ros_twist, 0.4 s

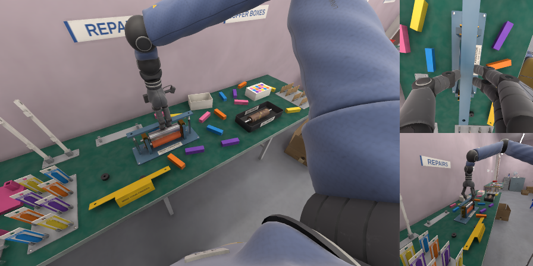R 688 -63 914, -1 1 -100, -98 -17 1, 22, tips 0 -22 175, 15 22 178, -15 22 177. Base. Camera 132 -34 1371, 66 -26 -71, -36 -93 0

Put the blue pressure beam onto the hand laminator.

twist: {linear: {x: 0.000, y: -0.002, z: -0.021}, angular: {x: 0.00, y: 0.00, z: 0.00}}
gripper: {position: 0.007}
thumb: {thumb_x: 0.000, thumb_y: 0.000, thumb_z: 0.000}
index: {index_x: 0.000, index_y: 0.000, index_z: 0.000}
middle: {middle_x: 0.000, middle_y: 0.000, middle_z: 0.000}
cmd_vel: {linear: {x: 0.000, y: 0.000}, angular: {z: 0.000}}
